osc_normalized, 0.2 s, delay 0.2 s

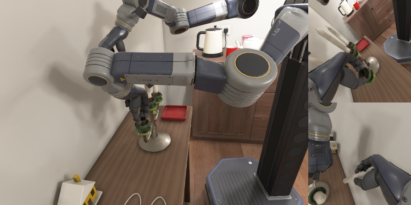R 631 122 1103, 0 0 -100, 89 46 0, 11, tips 15 32 125, 24 58 125, 6 58 126, -10 41 61, -21 40 55. L 552 241 971, 0 0 -100, 33 95 -1, 23, tips 16 -27 125, 23 -65 125, 7 -64 125, -10 -40 66, -22 -39 59. Base. Camera 465 731 1288, 7 -88 -48, -99 -2 -11

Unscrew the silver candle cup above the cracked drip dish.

[-0.002, 0.002, 0.001, 0.000, 0.000, 0.000, 1.00, 0.000, 0.000, 0.000, 0.000, 0.000, 0.000, 0.000, 0.000, 0.000, 0.000, 0.000, 0.000, 0.000, 0.000, 0.000, -0.001, 0.004, 0.001, -0.001, 0.005, 0.646, 0.87, 0.001, -0.007, -0.001, 0.000, 0.000, 0.000, 0.000, 0.000, 0.000, 0.000, 0.000, -0.012, 0.000, 0.000, 0.000, 0.000, 0.000, 0.000]
